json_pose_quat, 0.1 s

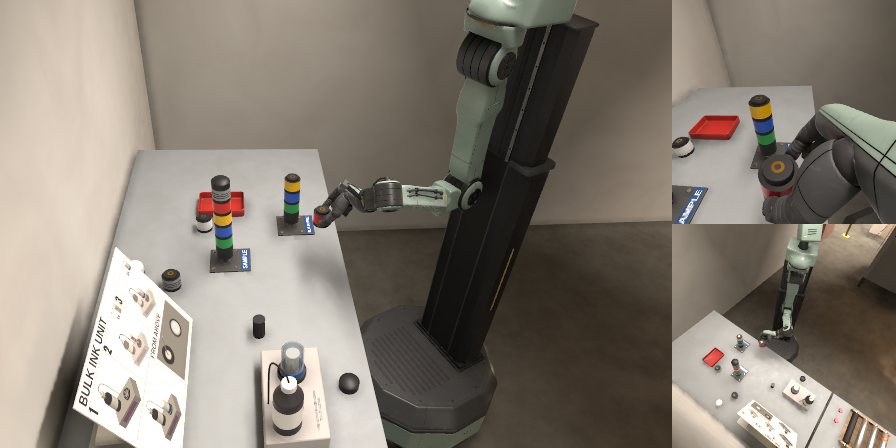R 422 -145 179, 52 -34 -78, -56 -83 -1, 27, tips 19 23 149, 20 85 150, 8 54 76, -13 51 68. Base. Camera 1097 879 1106, -45 -65 -61, -85 52 8
{"arm": {"position": [0.422, -0.145, 0.179], "rotation": [0.090, 0.903, -0.277, 0.317], "gripper": 0.027, "thumb": [0.019, 0.023, 0.149], "index": [0.020, 0.085, 0.150], "middle": [0.008, 0.054, 0.076], "ring": [-0.013, 0.051, 0.068]}, "base": [0.000, 0.000, 0.000]}

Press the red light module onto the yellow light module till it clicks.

{"arm": {"position": [0.403, -0.188, 0.206], "rotation": [0.107, 0.893, -0.306, 0.313], "gripper": 0.012, "thumb": [0.021, 0.050, 0.143], "index": [0.023, 0.060, 0.144], "ring": [-0.013, 0.050, 0.068]}}
